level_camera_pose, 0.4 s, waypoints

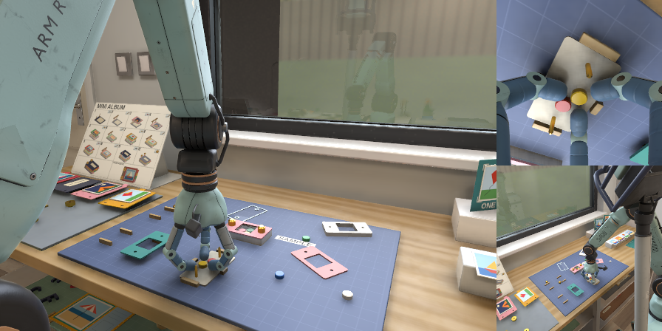R -82 326 525, 0 100 -1, -88 0 48, 26, tips 0 -21 133, 18 10 133, -19 10 133. Base. Camera 338, 0 26 97, 100 0 0
R479582381500600499412500548026t500500500i500500500m500500500 B500500500

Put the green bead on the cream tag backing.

R487574385501600500412501547026 B499500500
